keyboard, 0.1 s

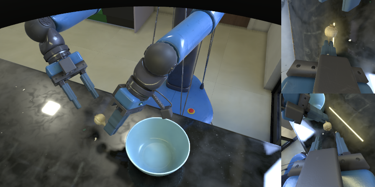R -153 458 406, 52 64 -57, -78 7 -63, 44. L -82 493 335, -56 76 -33, 44 61 66, 2. Camera 1422, -1 73 68, 100 1 0

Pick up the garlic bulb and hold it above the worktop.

R> d4 r5 s6 L> r4 i2 j4 x2
